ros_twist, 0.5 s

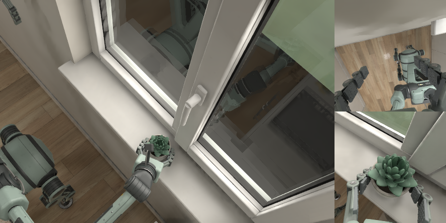R 557 -487 29, 69 32 -64, 42 -91 0, 82. L 467 215 145, 0 0 -100, 0 -100 0, 116. Camera 260 -694 1140, 34 23 -91, 72 -68 9

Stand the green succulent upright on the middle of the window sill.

right_twist: {linear: {x: 0.000, y: 0.000, z: 0.001}, angular: {x: 0.00, y: 0.00, z: 0.00}}
right_gripper: {position: 0.116}
left_twist: {linear: {x: 0.000, y: 0.000, z: 0.000}, angular: {x: 0.00, y: 0.00, z: 0.00}}
left_gripper: {position: 0.116}
